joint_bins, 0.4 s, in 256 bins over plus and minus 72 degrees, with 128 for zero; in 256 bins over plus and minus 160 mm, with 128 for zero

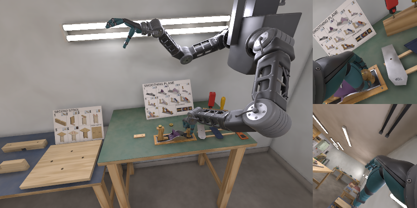R joints 67 -2 -43 78 1 -45 37, 720 126 651, 75 34 -57, 52 24 82, 96, tips 15 -12 123, 21 106 124, 4 106 125, -13 107 122. L joints 28 55 -78 110 54 -31 -19, 324 127 51, -1 1 -100, -30 95 1, 33, tips 16 -22 124, 24 -70 126, 7 -71 125, -10 -42 57. Torso joints 599. Base. Camera 436 903 680, 11 -87 -47, -99 -10 -5

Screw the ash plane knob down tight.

128 128 128 128 128 128 128 255 128 128 128 128 128 128 128 128 128 128 128 128 149 116 115 110 183 99 42 48 128 128 128 128 128 128 128 128 128 128 128 128 128 128 128 128
